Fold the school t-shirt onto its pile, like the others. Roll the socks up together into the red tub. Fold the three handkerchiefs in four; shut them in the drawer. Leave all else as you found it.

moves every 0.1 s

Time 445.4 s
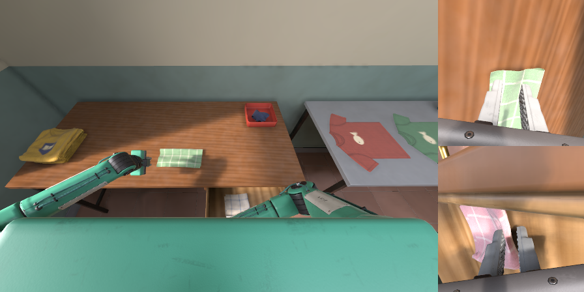C555 R532716263567574500426567500016e578639290 L406673347500585552500448585022e348604249 E500554

R495500499
hold
hold
hold
R499496500500500502503
R498492501500500504508
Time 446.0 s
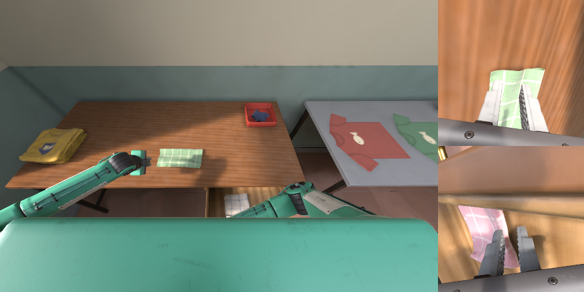C555 R531715263567575499425567500019e577639290 L406672347500585552500448585022e348604249 E500554

R495485503501500508500
R493478505501500513507
R490473509500500516500
R489470511500500516505
R488469514500500515500
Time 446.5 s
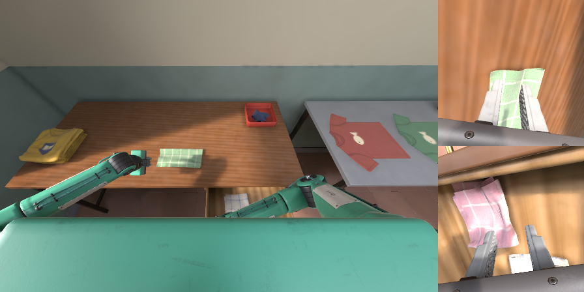C555 R527704267548587500413548500036e586633295 L406672347500585552500448585022e348604249 E500554

R487470516500500514505
R487470519500500513500
R487470522500500513505
R487470524500500513500
R487472526500500513503
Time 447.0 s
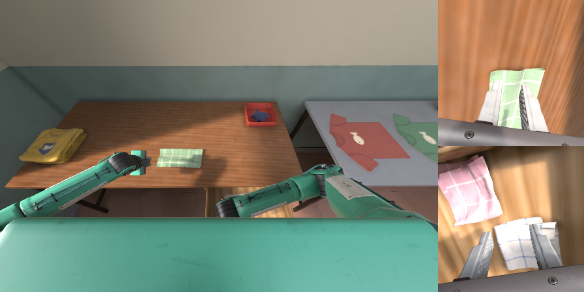C555 R519688278526597500403526500046e594624302 L406673347500585552500448585022e348604248 E500554

R488475527501500511500
R490478524500500510500
R493484517500500507500
R496490511500500505500
R498496505
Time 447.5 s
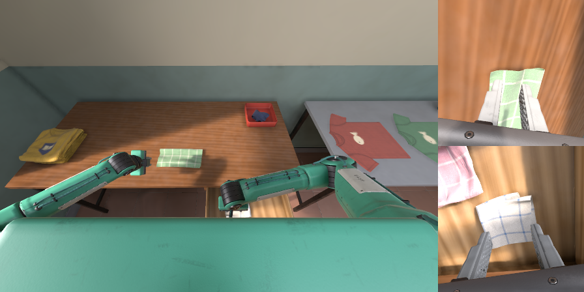C555 R514678289510599500401510500049e600617305 L406672347500585552500448585022e348604248 E500554

hold
hold
hold
B500504500
B500515500
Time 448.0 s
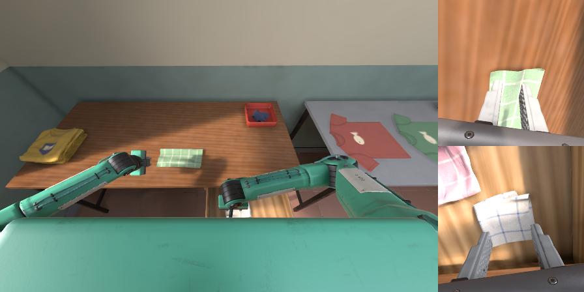C555 R514678289510600500400510501049e600617305 L405672347500585552500448585022e348604248 E500554

B501531500
R497499499 B501546500
B501555500
B501558499
B501553499
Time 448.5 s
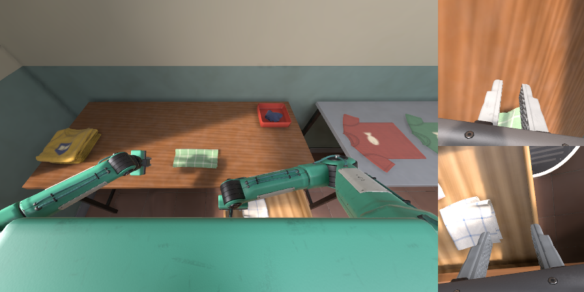C555 R515678289510599500401510501049e604617305 L406673347500585552500448585022e352604248 E500554

B501542500
B500527500
B500512500
hold
hold
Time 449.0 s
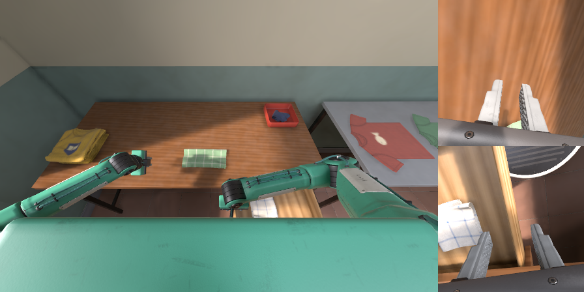C555 R515678289510600500400510501049e601617305 L406672347500585552500448585022e348605249 E500554

hold
hold
hold
hold
hold
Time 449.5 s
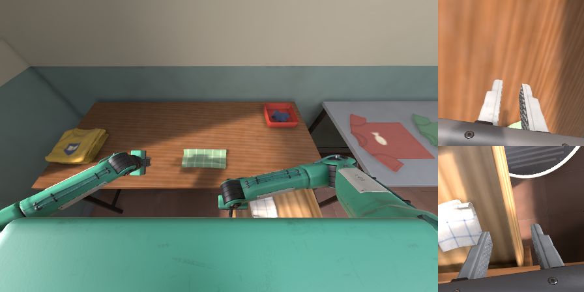C555 R514678289510600500400510501049e600617305 L406673347500585552500448585022e348604248 E500554

R501499500500500500503
R498499503
R495498509500500501500
R491496518501500501500
R486494527501500502503
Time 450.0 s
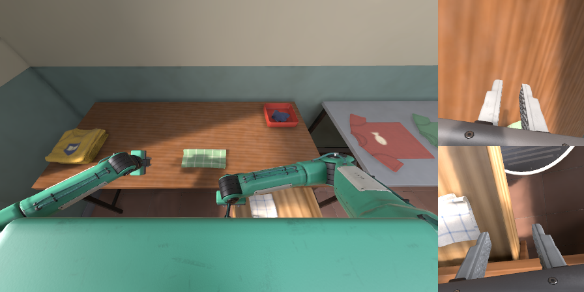C555 R511677295509600500400509501055e598616307 L406672347500585552500448585022e348604248 E500554

R482494534501500502500
R480494539501500502500
R479494541502500502500
R479495541502500503505
R480497541502499503500
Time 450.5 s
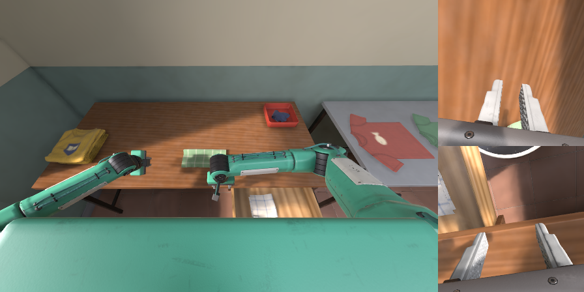C555 R500675315505600502400505501060e591612314 L406673347500585552500448585022e348604248 E500554

R480497541
R480497540501500502500
R480498541501500503505
R481499541502500503500
R481499541502500503500
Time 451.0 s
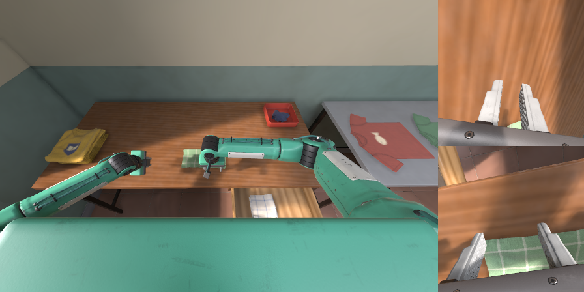C555 R490675337502600504400502500065e581608319 L406672347500585552500448585022e348604248 E500554

R481499541
R482500541500500501500
R482503540499500501500
R482505540499501501504
R482507540499501501500
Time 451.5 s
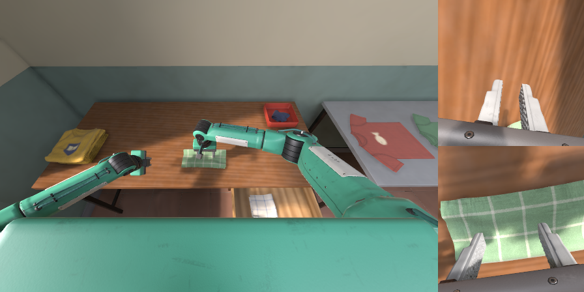C555 R480676359500600502400500501069e567606323 L406672347500585552500448585022e348604248 E500554

R483508540499501500504
R485509536499501500500
R487508531
R491506521500500501500
R495503512
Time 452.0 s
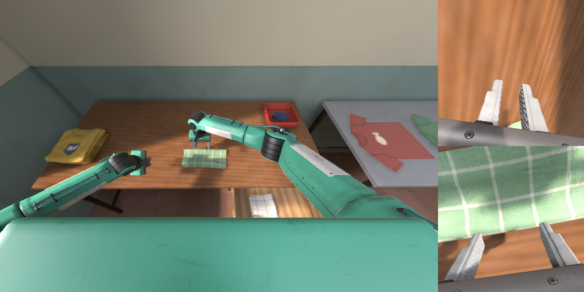C555 R473681375500600500400500502070e549603323 L406673346500585552500448585022e349604248 E500554

R499501505500500500500
hold
hold
hold
R502501500
R503503501
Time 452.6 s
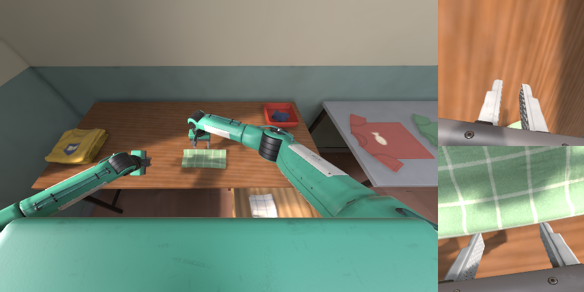C555 R473681376500600500400500502070e546603323 L406672346500585552500448585022e348604248 E500554

R504507502
R504510502
R504512502
R504514502
R503513500
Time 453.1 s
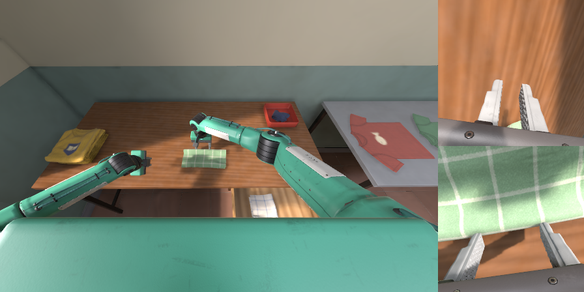C555 R474687378500600500400500502070e544605322 L406672346500585552500448585022e348604248 E500554

R501512499
R500509499
R500505499
R502501499
hold
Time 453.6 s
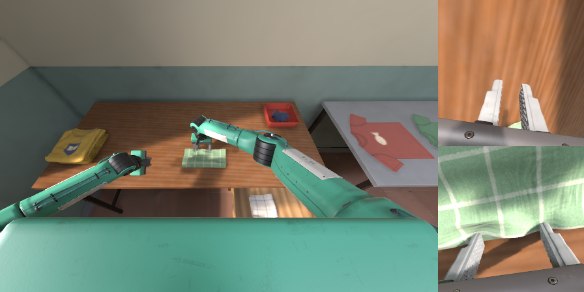C555 R474691378500600500400500502070e542606321 L406672347500585552500448585022e348604248 E500554

hold
R501501499500500501493
hold
hold
hold
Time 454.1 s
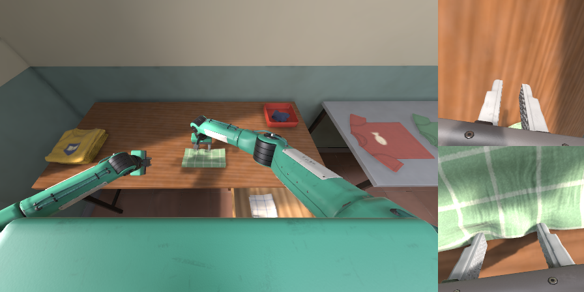C555 R474691378500600500400500501063e542606321 L406672347500585552500448585022e348604248 E500554

R501501498500500500493
hold
hold
hold
R502501499501501501493
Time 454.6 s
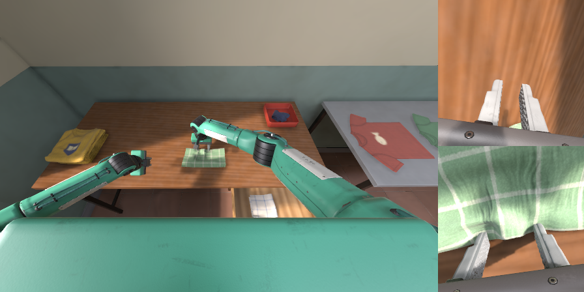C555 R474691378500600500400500501049e541606321 L406672347500585552500448585022e348604248 E500554

hold
R502501499500500500500
hold
R501501499500500500494
hold
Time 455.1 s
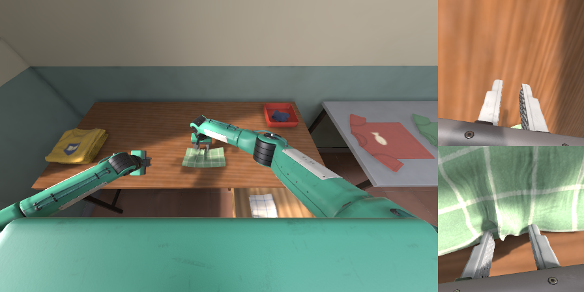C555 R474691378501600500400501502043e542606321 L406672347500585552500448585022e348604248 E500554

hold
hold
R502501498500500501493
hold
hold
R501501499
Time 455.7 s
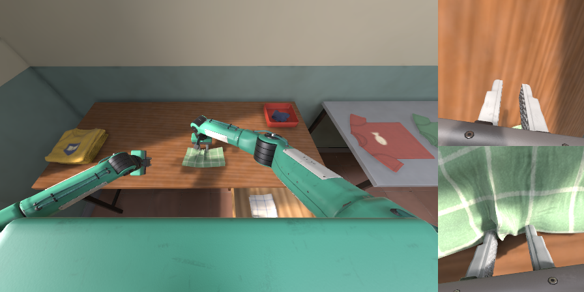C555 R474691378500600500400500502036e542606321 L406672347500585552500448585022e348604248 E500554

R501501499500500500493
hold
hold
hold
R501501498500500500493
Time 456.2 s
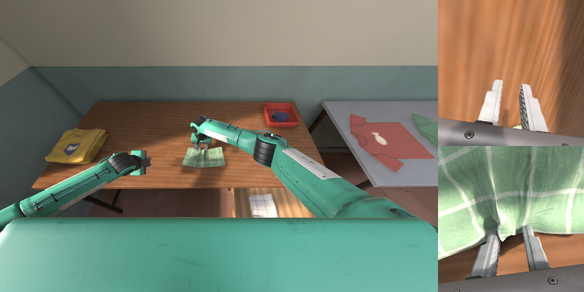C555 R474691378500600500400500502023e542606321 L406672347500585552500448585022e348604248 E500554

hold
hold
hold
R502501499500500501493
hold
hold
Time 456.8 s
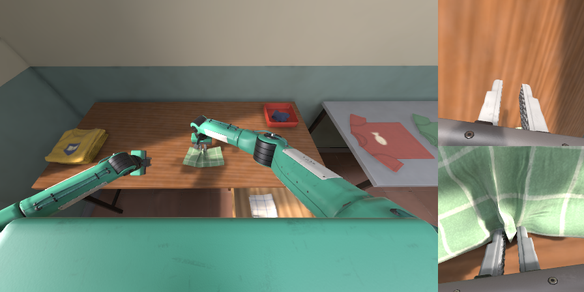C555 R474691378500600500400500501016e542606321 L406672347500585552500448585022e348604248 E500554

hold
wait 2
R501499499501501500503
R501497498501501500506
R502494498500500500500
R502491497500500500505
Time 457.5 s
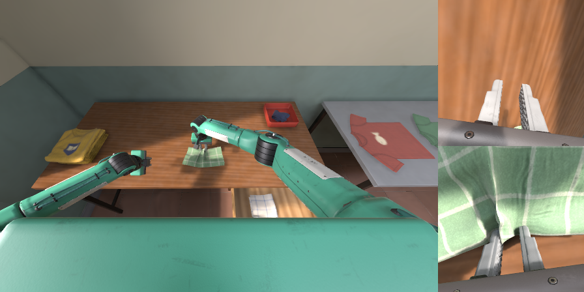C555 R475690378500600500400500502027e543606321 L406672347500585552500448585022e348604248 E500554

R501490492
R501491487500500500504
R502494484e511500502
R501497482e511501501
R501499481e510503500
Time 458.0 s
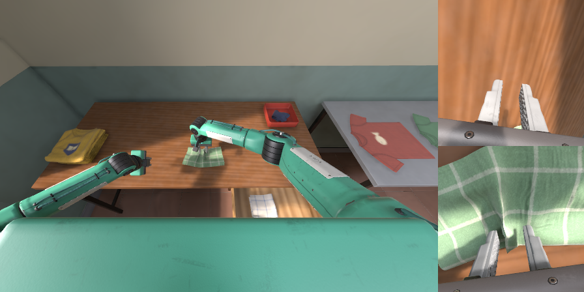C555 R475687371500600500400500502031e549606322 L406672346500585552500448585022e348604248 E500554

R500500480
R501500482
R501500484
R501502490
R501504495500500500497
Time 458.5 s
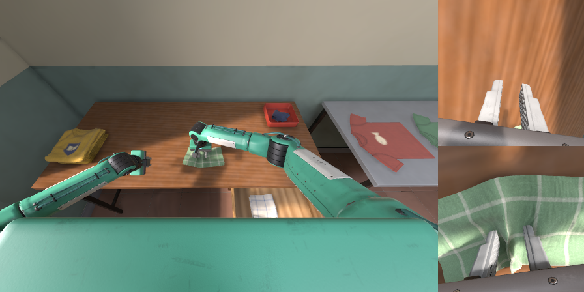C555 R474688364500600500400500502031e554608321 L406672347500585552500448585022e348604248 E500554

R501505498
R501504499
hold
hold
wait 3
R501499500500500500494
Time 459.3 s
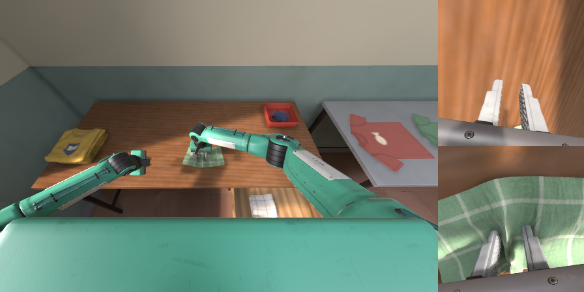C555 R475689364500600500400500502028e553609321 L406672347500585552500448585022e348604248 E500554

R501500501500500500487
R501500502
R501499502
R501499501
hold
